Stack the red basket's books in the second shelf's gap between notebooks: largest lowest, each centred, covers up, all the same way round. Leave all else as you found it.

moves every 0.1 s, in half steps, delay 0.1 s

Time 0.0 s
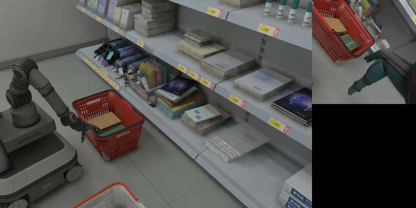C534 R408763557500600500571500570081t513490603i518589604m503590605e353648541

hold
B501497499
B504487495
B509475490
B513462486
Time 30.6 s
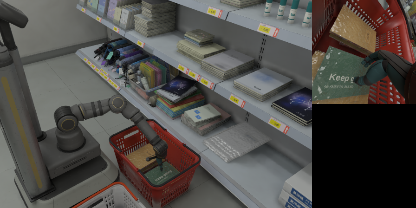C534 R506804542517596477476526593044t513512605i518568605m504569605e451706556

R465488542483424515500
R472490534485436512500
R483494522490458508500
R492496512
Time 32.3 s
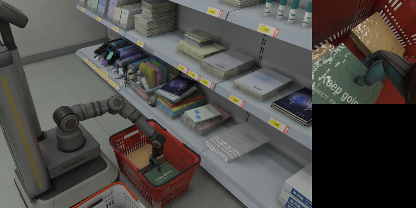C534 R502817546536583457446556564041t513513605i517566605m504567605e443715570

R511508488462500470500t500507499i500495500
R511504488464500471500
R506496492471500476500t500505500i500496500m500497500
R501488498479500481500t500504500m500497500
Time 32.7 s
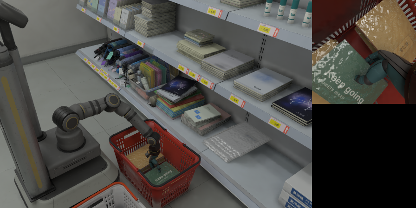C534 R504818544547569444456573552032t513519604i517561605m504565605e436718577

R498484503486500486500t500505499i500496499m500496499
R499480504488500489500i500496499m500496499
R498478503488500489500t500504499i500495499m500497500
R498476503489500491500t500504499m500498500
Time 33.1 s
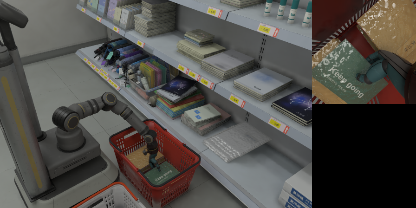C534 R504815544552558438462581545022t513524603i517558605m504560604e432718581

R497476501489500491500t500504499i500495499m500498500
R499476502489500491500t500505499i500495499m500497499
R500484500492500494500t500505499i500495499
Rt500505499i500495499m500497500
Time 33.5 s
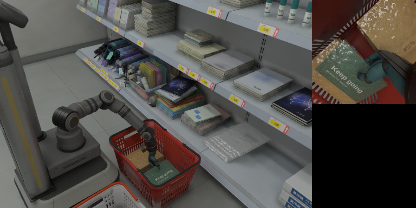C534 R504811544555552435467585540013t513530602i518554604m504557604e428718584

R500496500t501505499i500495499m500497500
hold
Rt501506499i500494499m500497500
Rt500508498i500492498m500497499
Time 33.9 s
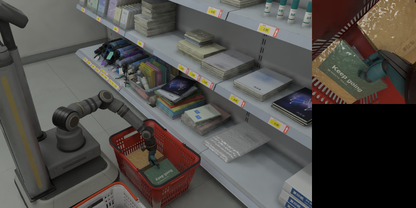C534 R503810544555552434467586539007t514533602i518552604m504553604e428718584

Rt500509497i499491497m500496499
Rt501510496i499489496m500495499
Rt501511496
Rt501512495i500488496
Rt501513495i500488496m500495499
Rt501514495i499487496
R500498500m500495498
R501486498498500499500t502515494i499487495
R503470495497500498500
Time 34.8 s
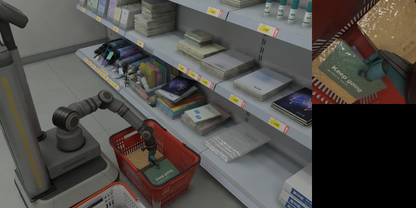C534 R503810544555552434467586539005t513533603i517551605m503551605e428718585

R504450493495500497500
R507436493495500497500
R504416493
R501398496497500498500
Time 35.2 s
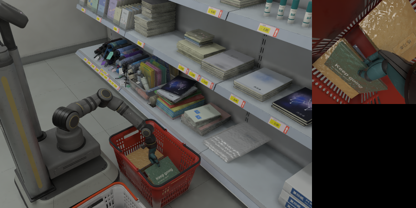C534 R504803544556549433468587537005t513532603i517550604m503551604e426713586

R491378499497502498500
R481364499495502497500
R472348498494502494500
R467336492493500493500
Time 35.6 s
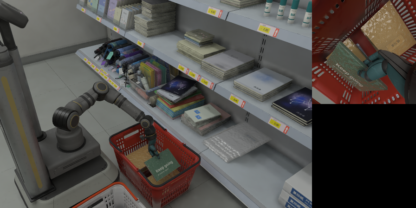C534 R503784543557547432470588536005t513532603i517549604m503551604e419702589

R474332473493490493500t502517492m500497499
R488334449493476493500
R512350417493460493500
R533368390493446493500
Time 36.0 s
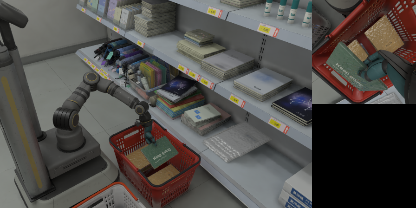C534 R500757539563543435471590531005t513532603i517549604m503551604e411685588

R551390368494434494500
R563406355497428493500
R572418348497422493500
R577422345497420493500
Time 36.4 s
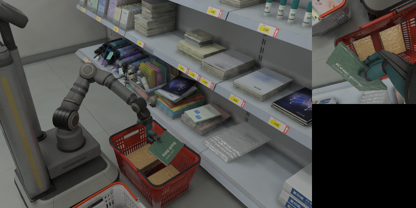C534 R509740520583540461464592519005t513533603i517550604m503551604e419665568

R581422342496418492500e575462336
R582422343497418491500e583500349
R578426350497422491500
R571434365498428492500
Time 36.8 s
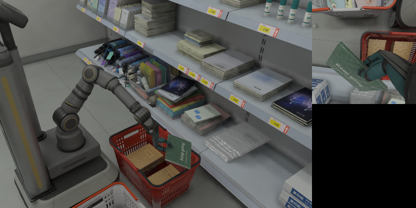C534 R524727494593537504463593500005t513532603i517549604m503551604e432662543

R559448386499438494500
R548460410501450496500
R529478442499468497500
hold
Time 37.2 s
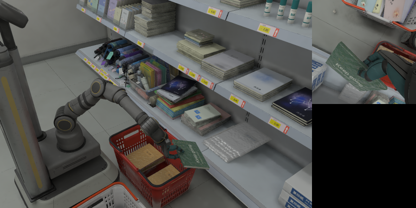C534 R532719479589535530467594489005t513533603i517549604m503551604e442672525

hold
R503498499
hold
hold
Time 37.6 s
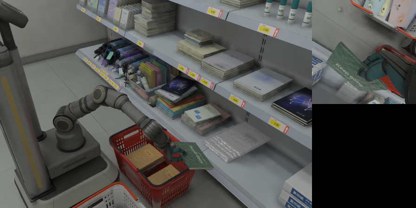C534 R532719477588534533468594488005t513533603i517549604m503551604e443673523

hold
R500494500t501518492m500497500
R500486500e499490497
R500474500e499476497
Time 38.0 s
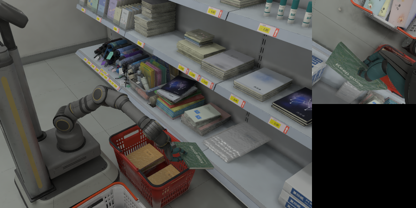C534 R532718477588534533468594488005t512533603i517549604m503551605e443673523

R500462500e501462498
R500452500e501452498
R500442500e501448498
R500436500e499446497
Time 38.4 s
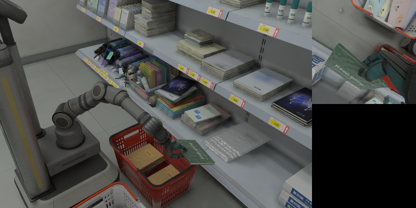C534 R533712477588534533468594488005t512533603i517549604m503552605e443666523

R500438500e499446497
R500442500e500446500
R499444502e500446500
R499446502e500448500
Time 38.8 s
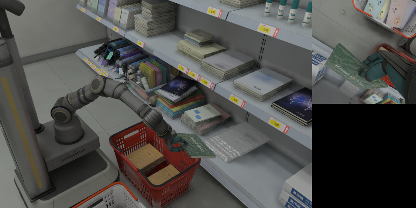C534 R532701477588534533468594488005t512533603i517549604m503552605e442657522

R499448502e500450500
R500448500e501450498
R502448501t504517492i500489496e501448498
R500446500e501448498
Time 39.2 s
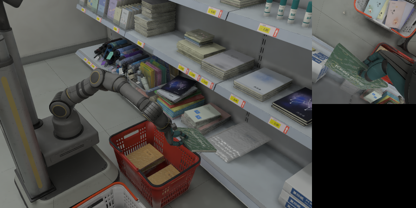C534 R532694477588534533468594488005t512533603i517549604m503552605e442649522

R500448500e501448498
R500446500e501448498
R500446500e501448498
R500446500e501448498
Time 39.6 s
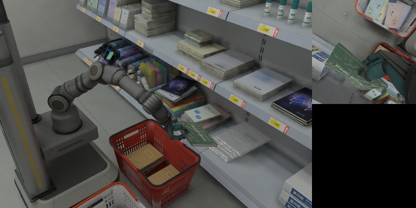C534 R532686477588534533468594488005t513533603i518550605m503552605e442641522

R499448502e500448500
R501448503e500448500
R501448503e500448500
R502448501e501448498
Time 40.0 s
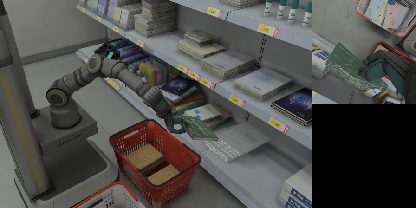C534 R533677477588534533468594488005t513533603i518550605m503552605e442633522

R500446500e501448498
R500446500e501448498
R500446500e500448500
R499448502e500448500
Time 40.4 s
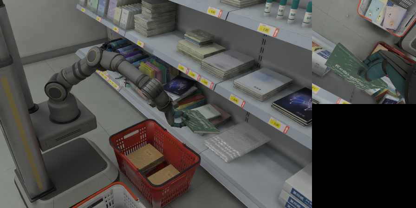C534 R533669477588534533468594488005t513533603i518550605m503552605e442625522

R499450502e500450500
R499450502e500452500
R500452500e501452498
R500450500e501450498
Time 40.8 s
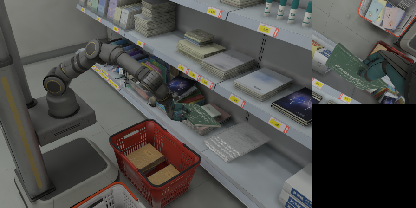C534 R532662477588534533468594488005t513533603i518550605m503552605e442617523

R500452500e501450498
R500458500e503452499
R500468500e503460499
Re503472499
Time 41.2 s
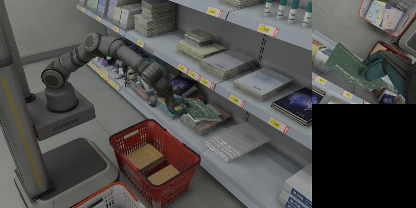C534 R533655477588534533468594488005t513533603i518550605m503552605e442610522

hold
hold
hold
hold
B500502500
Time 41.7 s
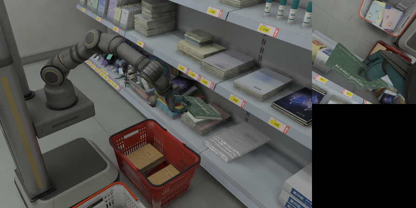C534 R533654477588534533468594488005t513533603i518550605m503552605e443608522

B500508499
B500519498
B501530497
B501541496
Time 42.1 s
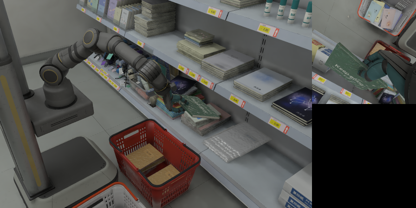C534 R528654482588534532468594488005t513533603i518550605m503552605e438608528

Rt503518492m501495498 B501550495
R498496503 B501557494
B502563493
B502567493
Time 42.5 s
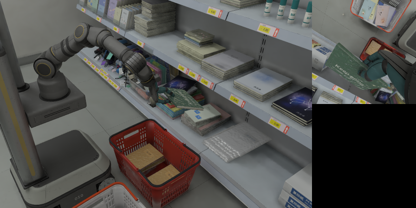C534 R511654500589534530468594489005t513533603i518550605m504552605e424608545

B502569493
B502568493
B502566493
B501562493
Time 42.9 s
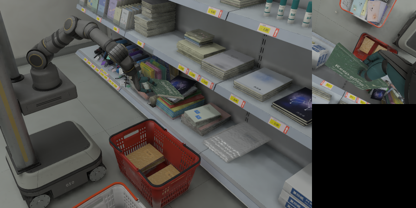C534 R493654521590534529468594489005t513533603i518550605m504552605e407608567

B501556494
B501548495
B501539496
B501529497
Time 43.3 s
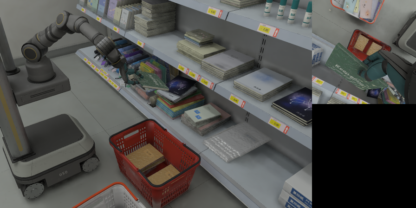C534 R482654533590534527467594490005t513533603i518550605m504552605e395608583

B501518498
B500508499
hold
Rt504518491
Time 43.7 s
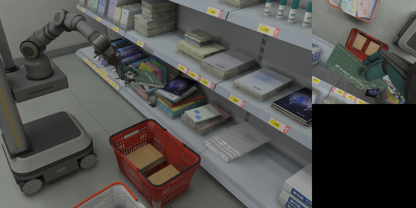C534 R479654536590534527467594490005t513533603i518550605m504552605e392608587

hold
hold
B501500500
B506500500
